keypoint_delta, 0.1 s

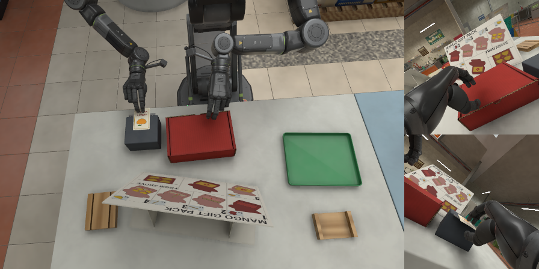R -254 818 469, 4 56 -83, 4 -83 -56, 24, tips 15 27 124, 24 66 126, 6 66 125, -10 40 66, -21 39 59. L 5 773 428, -18 89 -42, -7 42 91, 38, tips 16 -19 124, 24 -72 125, 6 -73 125, -10 -40 66, -22 -39 59. Base. Camera 894, -3 92 40, 100 3 0

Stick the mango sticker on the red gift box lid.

R501500494501496497501504502t500500500i500500500m500499500r500500500l500500500 L533496462458489516452501524t499497500i500504500m500504500r500500499l500500500 B500500500
